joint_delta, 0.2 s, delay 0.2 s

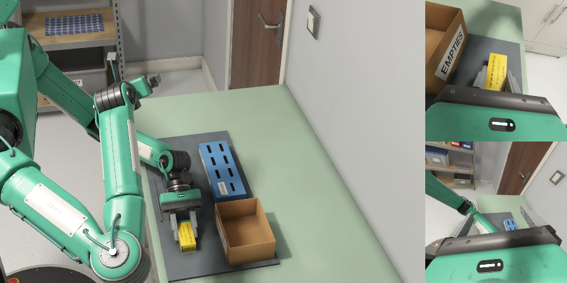R joints 75 50 -56 141 -101 48 -2, 416 -24 397, 29 88 -39, 91 -13 39, 110. L joints 36 4 -58 88 -119 56 -34, 510 -216 27, 2 -81 -58, -100 -2 0, 40. Torso joints 678. Base. Camera 352 -1312 1214, 16 77 -61, 98 -19 2

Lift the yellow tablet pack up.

R500501501500501500501460 L515503505526498520529494 B500500500
